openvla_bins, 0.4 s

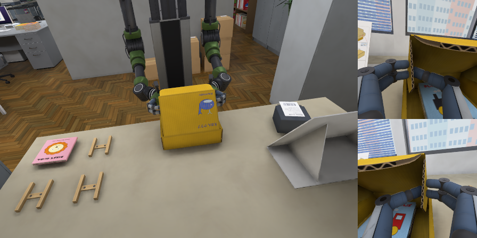R -58 -38 798, 26 51 -82, -96 22 -17, 1, tips 0 4 125, 12 23 129, -12 22 130. L 135 -64 805, -7 55 -83, -99 4 11, 1, tips 0 -4 126, 12 -22 129, -12 -21 130. Base. Camera 595, -8 -79 -61

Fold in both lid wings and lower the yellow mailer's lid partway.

128 128 128 128 128 128 6 128 125 130 128 133 129 128 133 130 128 128 128 127 128 127 0 128 128 128 128 128 128 128 128 128 128 128 128
